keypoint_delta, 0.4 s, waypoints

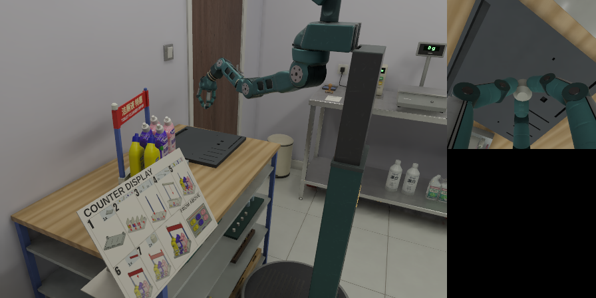R -83 526 1749, -11 99 4, 94 12 -33, 14, tips 0 -13 151, 14 8 152, -15 9 152. Base. Camera 718, 1 41 91, 100 -2 0

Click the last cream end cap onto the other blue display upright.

R500464500481497507519502493t499531479i459480461m541477461 B500500500
